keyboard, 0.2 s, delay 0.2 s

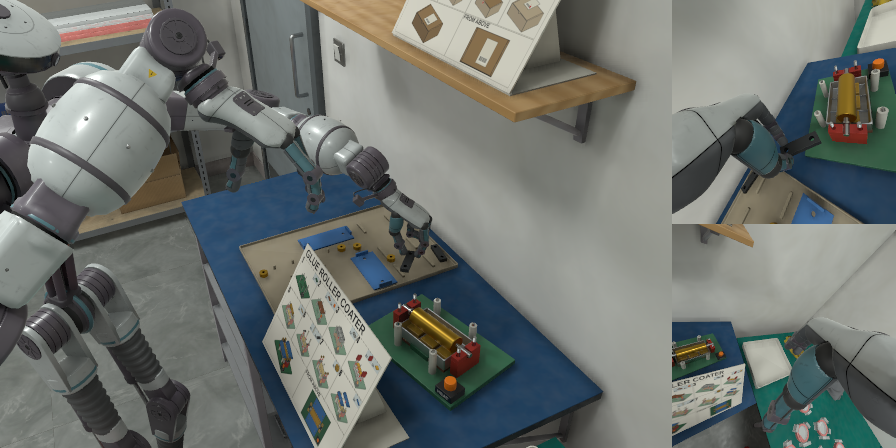R -126 473 809, 0 100 0, 93 0 -38, 119, tips 21 -14 152, 30 130 154, 6 130 155. L 138 960 1290, -1 100 0, -96 0 29, 6, tips 22 -40 153, 23 -78 155, 9 -56 78. Base. Camera 1118, -3 56 83, 100 6 0

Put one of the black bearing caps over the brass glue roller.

L> s35 e11 x6
